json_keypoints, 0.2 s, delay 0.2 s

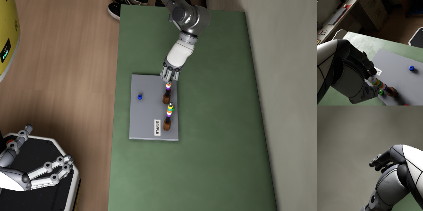R 361 -417 558, 54 84 7, 84 -54 -4, 104, tips 9 -10 133, 25 112 135, 7 113 135, -11 113 131. L 617 162 163, 0 2 -100, 38 92 2, 22, tips 15 -32 134, 26 -70 135, 7 -70 135, -11 -43 71. Base. Camera 586 -930 1444, 0 60 -80, 99 11 9
{"right": {"points": [296.1, -517.7, 549.3, 309.4, -383.8, 560.5, 413.2, -450.8, 555.8], "thumb": [8.8, -10.0, 133.1], "index": [24.9, 112.2, 134.9], "middle": [6.5, 112.7, 135.3], "ring": [-11.4, 113.1, 131.3]}, "left": {"points": [617.0, 159.8, 283.3, 625.0, 181.2, 163.7, 608.9, 142.7, 163.0], "thumb": [15.5, -31.8, 133.9], "index": [25.6, -69.9, 135.5], "middle": [7.2, -69.6, 135.1], "ring": [-10.6, -43.5, 71.1]}, "base": [0.0, 0.0, 0.000]}

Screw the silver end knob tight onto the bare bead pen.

{"right": {"points": [296.4, -518.7, 549.0, 309.7, -384.8, 560.2, 413.5, -451.9, 555.5]}, "left": {"points": [615.8, 162.2, 282.7, 607.4, 181.5, 162.8, 623.7, 143.5, 162.7], "thumb": [15.7, -32.2, 134.0], "index": [24.8, -69.6, 135.5], "ring": [-10.6, -43.4, 70.7]}, "base": [0.1, -0.2, 0.000]}
